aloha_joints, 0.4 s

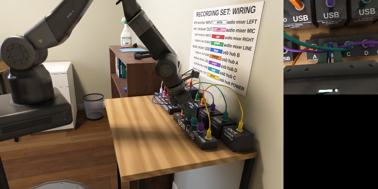R joints 30 57 83 21 14 -30, 568 -337 813, 43 -15 -89, -32 -95 0, 11. Torso joints 478. Base. Camera 19 -835 1153, 52 79 -34, 84 -55 0
[0.517, 0.989, 1.455, 0.362, 0.246, -0.520, 0.10, 0.478, 0.000, 0.000, 0.000]

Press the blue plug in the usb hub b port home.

[0.517, 0.983, 1.459, 0.358, 0.250, -0.516, 0.25, 0.478, 0.000, 0.000, 0.000]
